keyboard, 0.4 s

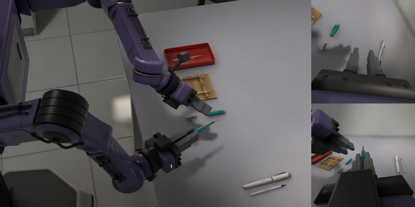R 89 1088 850, 80 1 60, 60 -8 -80, 10. L 125 1094 950, 72 69 -3, 42 -48 -77, 24. Camera 1983, 0 75 66, 100 1 0

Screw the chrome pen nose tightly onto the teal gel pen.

R> x10 L> a16 f46 w36 i13 e9 j5
